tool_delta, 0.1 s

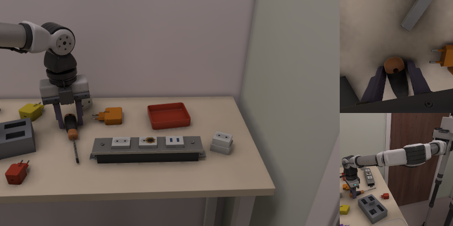R -252 460 690, 0 100 0, 94 0 34, 38. Base. Camera 474, 1 53 85, 100 -2 0

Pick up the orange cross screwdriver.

R500500500500500500493 B500500500
